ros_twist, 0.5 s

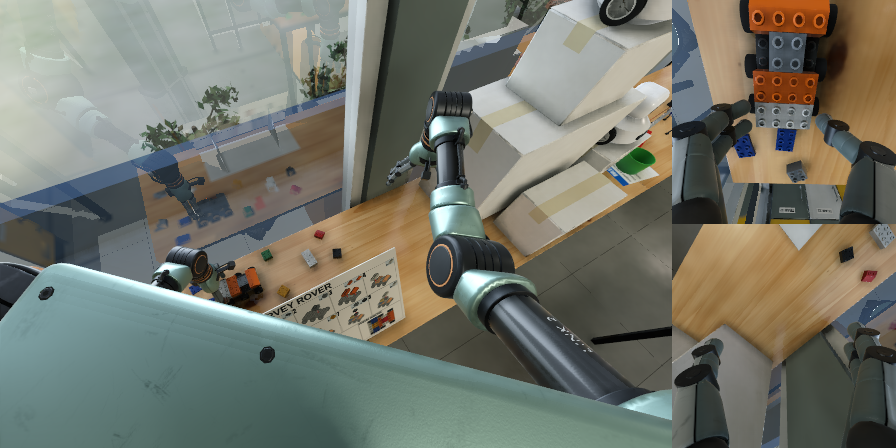R 614 -90 334, 0 0 -100, 0 100 0, 126, tips 0 -75 146, 12 74 147, -12 74 147. L 269 430 66, 0 0 -100, -77 -64 0, 68, tips 0 43 145, 12 -42 147, -12 -42 147. Base. Camera 117 17 928, 47 11 -87, 24 -97 0

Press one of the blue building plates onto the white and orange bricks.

right_twist: {linear: {x: 0.000, y: 0.000, z: 0.000}, angular: {x: 0.00, y: 0.00, z: 0.00}}
right_gripper: {position: 0.126}
right_thumb: {thumb_x: 0.000, thumb_y: 0.000, thumb_z: 0.000}
right_index: {index_x: 0.000, index_y: 0.000, index_z: 0.000}
right_middle: {middle_x: 0.000, middle_y: 0.000, middle_z: 0.000}
left_twist: {linear: {x: 0.000, y: 0.001, z: 0.034}, angular: {x: 0.00, y: 0.00, z: 0.00}}
left_gripper: {position: 0.078}
left_thumb: {thumb_x: 0.000, thumb_y: 0.001, thumb_z: 0.002}
left_index: {index_x: 0.000, index_y: -0.002, index_z: 0.000}
left_middle: {middle_x: 0.000, middle_y: -0.002, middle_z: 0.000}
cmd_vel: {linear: {x: 0.000, y: 0.000}, angular: {z: 0.000}}
